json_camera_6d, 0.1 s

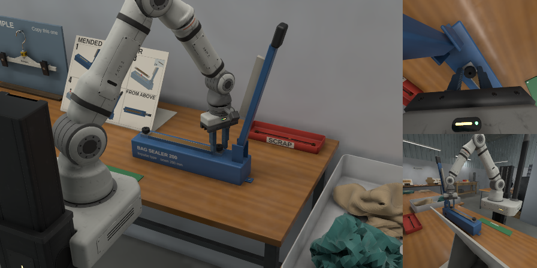R 55 38 1768, 0 87 49, -84 27 -48, 33. Base. Camera 1803, -1 -87 -49
{"arm": {"position": [0.055, 0.038, 1.768], "rotation": [0.548, 0.404, -0.732, -0.836, 0.269, -0.478], "gripper": 0.033}, "base": [0.000, 0.000, 0.000]}

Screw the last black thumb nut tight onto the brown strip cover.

{"arm": {"position": [0.055, 0.038, 1.768], "rotation": [0.547, 0.404, -0.733, -0.837, 0.268, -0.477], "gripper": 0.018}, "base": [0.000, 0.000, 0.000]}
